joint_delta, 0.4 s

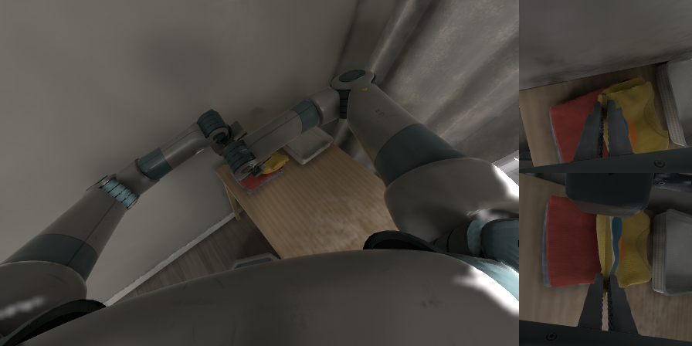R joints 81 17 -108 124 53 -103 86, 510 -94 890, 41 -29 -86, 30 -85 43, 7. L joints 52 18 -64 106 -140 85 96, 625 -34 891, 38 -29 -88, 32 -85 42, 7. Torso joints 758. Base. Head -12 57. Camera 125 -14 1470, 53 -11 -84, -20 -98 0

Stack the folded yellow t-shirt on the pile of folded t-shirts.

R502389408431516493590499 L424573512538468374470497 B500500500 E501500
